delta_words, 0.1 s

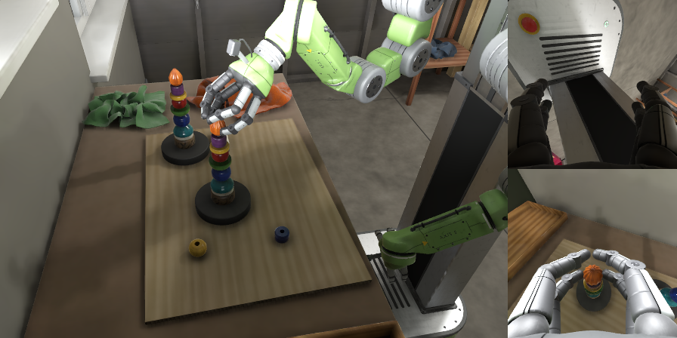R -76 431 632, -65 60 -47, -59 0 81, 2, tips 18 -10 145, 18 9 145, -18 22 147, -18 -21 146. L 422 982 712, 25 82 51, -18 -48 86, 126, tips 18 74 147, 18 -74 147, -18 -74 147, -18 74 147. Base. Camera 1489, 0 66 75, 100 0 0

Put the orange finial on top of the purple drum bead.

R down 5 tipaway 0 close 2t500505498i500493497m500486496r500514496 L right 0 B500500500
